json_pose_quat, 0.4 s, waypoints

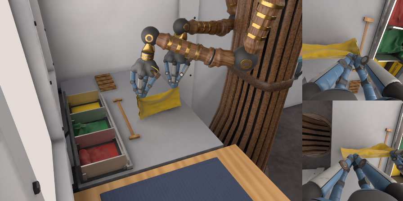R 361 -51 149, 22 24 -94, 80 -60 3, 0, tips 0 -7 182, 11 1 184, -1 7 181, -15 3 181. L 546 -25 149, 18 -1 -98, 59 80 10, 0, tips 0 8 181, 10 0 184, -2 -7 181, -15 -3 181. Base. Camera 867 998 794, -29 -79 -54, -94 35 -2
{"right": {"position": [0.361, -0.051, 0.149], "rotation": [0.061, -0.881, -0.444, -0.155], "gripper": 0.000, "thumb": [0.000, -0.007, 0.182], "index": [0.011, 0.001, 0.184], "middle": [-0.001, 0.007, 0.181], "ring": [-0.015, 0.003, 0.181]}, "left": {"position": [0.546, -0.025, 0.149], "rotation": [0.088, 0.315, 0.945, 0.025], "gripper": 0.000, "thumb": [0.000, 0.008, 0.181], "index": [0.010, 0.000, 0.184], "middle": [-0.002, -0.007, 0.181], "ring": [-0.015, -0.003, 0.181]}, "base": [0.000, 0.000, 0.000]}

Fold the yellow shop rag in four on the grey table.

{"right": {"position": [0.358, -0.074, 0.113], "rotation": [0.094, -0.906, -0.382, -0.155], "thumb": [0.000, 0.012, 0.172], "index": [-0.017, 0.000, 0.168], "middle": [0.000, -0.014, 0.168], "ring": [0.008, 0.000, 0.167]}, "left": {"position": [0.553, -0.072, 0.112], "rotation": [0.110, 0.378, 0.918, 0.049], "thumb": [0.000, -0.010, 0.171], "index": [-0.018, 0.000, 0.168], "middle": [0.000, 0.015, 0.167], "ring": [0.008, 0.000, 0.167]}}
